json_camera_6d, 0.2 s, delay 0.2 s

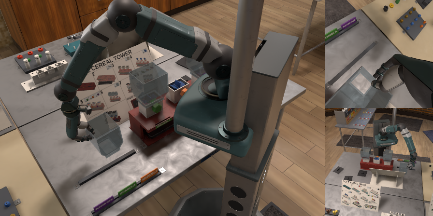R -289 108 1238, 50 33 80, -58 81 3, 6, tips 15 34 124, 21 54 125, 4 55 126. Base. Camera 1811, -4 -75 -66
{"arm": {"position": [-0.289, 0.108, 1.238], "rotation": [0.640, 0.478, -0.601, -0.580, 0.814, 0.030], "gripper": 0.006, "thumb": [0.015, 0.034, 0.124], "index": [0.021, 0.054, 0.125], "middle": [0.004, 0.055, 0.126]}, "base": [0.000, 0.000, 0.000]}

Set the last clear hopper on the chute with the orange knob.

{"arm": {"position": [-0.290, 0.083, 1.216], "rotation": [0.640, 0.478, -0.601, -0.579, 0.815, 0.031], "gripper": 0.000, "thumb": [0.016, 0.052, 0.118], "index": [0.020, 0.040, 0.119], "middle": [0.004, 0.047, 0.122]}, "base": [0.000, 0.000, 0.000]}
